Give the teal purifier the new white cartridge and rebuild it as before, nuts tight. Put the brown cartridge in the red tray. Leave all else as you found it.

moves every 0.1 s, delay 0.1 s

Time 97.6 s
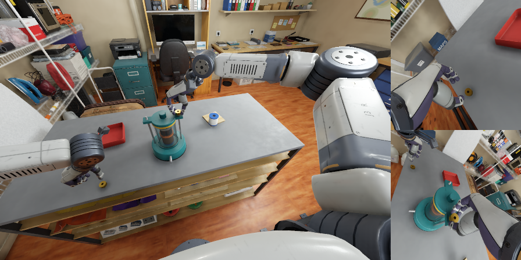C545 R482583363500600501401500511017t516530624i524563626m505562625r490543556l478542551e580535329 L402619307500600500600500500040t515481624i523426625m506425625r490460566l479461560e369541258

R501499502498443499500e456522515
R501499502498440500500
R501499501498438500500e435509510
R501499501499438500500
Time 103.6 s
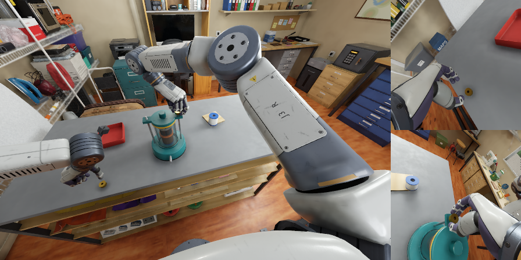C545 R482582364500600500597500476020t516528624i524562625m506563625r490540566l479539559e522522323 L402618307500600500600500500040t515481624i523426625m506425625r490460566l479461560e369541258

R500500500500454500500t501519494i498491497m500491496r500500497l501500497
R500500499500441500500t501520493i498490496m500490496r500500497l501501497
R500499499500437500500t501523492i498489496m500489496r500500497
R501500499500437500500t501525490i498488495m500488495r500500497l500500498
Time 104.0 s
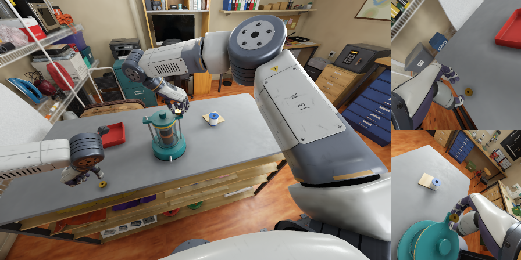C545 R481583364500600500591500542018t516530624i524562625m506563625r490540561l479540556e534516325 L402618307500600500600500500040t515481624i523426625m506425625r490460566l479461560e369541258

R501500500500438500500r500500497l500500498
R501500499500438500500i498488496l500500498
R501499500500438500500r500501497l500501498
R502500500499437501500e562506501
